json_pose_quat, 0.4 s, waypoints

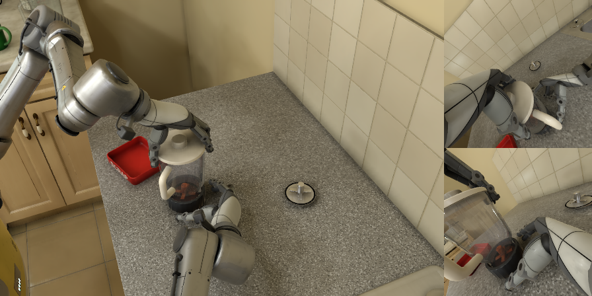R 561 -95 25, -38 83 -42, 91 42 0, 99, tips 9 -7 134, 26 109 135, 6 107 135, -11 45 63. L 541 -72 154, 1 3 -100, -100 -3 -2, 100, tips 10 3 134, 26 -115 133, 8 -110 136, -10 -109 133. Base. Camera 380 -735 768, 27 70 -67, 91 -40 -5
{"right": {"position": [0.561, -0.095, 0.025], "rotation": [0.455, -0.455, -0.708, -0.291], "gripper": 0.099, "thumb": [0.009, -0.007, 0.134], "index": [0.026, 0.109, 0.135], "middle": [0.006, 0.107, 0.135], "ring": [-0.011, 0.045, 0.063]}, "left": {"position": [0.541, -0.072, 0.154], "rotation": [0.017, -0.716, 0.698, 0.006], "gripper": 0.100, "thumb": [0.010, 0.003, 0.134], "index": [0.026, -0.115, 0.133], "middle": [0.008, -0.110, 0.136], "ring": [-0.010, -0.109, 0.133]}, "base": [0.000, 0.000, 0.000]}

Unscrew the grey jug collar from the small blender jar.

{"right": {"position": [0.562, -0.096, 0.025], "rotation": [0.455, -0.454, -0.709, -0.290], "gripper": 0.101, "index": [0.025, 0.109, 0.136], "middle": [0.006, 0.110, 0.135], "ring": [-0.011, 0.043, 0.070]}, "left": {"position": [0.536, -0.064, 0.155], "rotation": [0.017, -0.346, 0.938, 0.001], "gripper": 0.085, "thumb": [-0.001, -0.046, 0.131], "index": [0.022, -0.092, 0.138], "middle": [0.007, -0.087, 0.136], "ring": [-0.007, -0.098, 0.134]}}
